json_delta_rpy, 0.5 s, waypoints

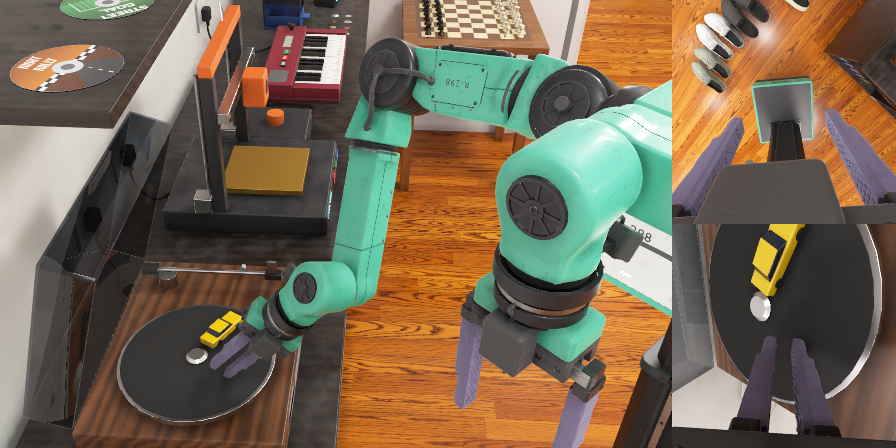R 370 -508 91, 41 -50 -77, -50 59 -64, 14. L 388 -32 429, 0 0 -100, 0 -100 0, 80. Camera 738 154 907, -53 -60 -60, -75 66 0

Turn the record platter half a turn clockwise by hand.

{"right": {"position": {"x": 68.9, "y": -17.3, "z": -3.2}, "rotation": {"roll": 0.3, "pitch": -0.1, "yaw": -0.1}, "grip": 0.20}, "left": {"position": {"x": 1.0, "y": -0.8, "z": -0.1}}}
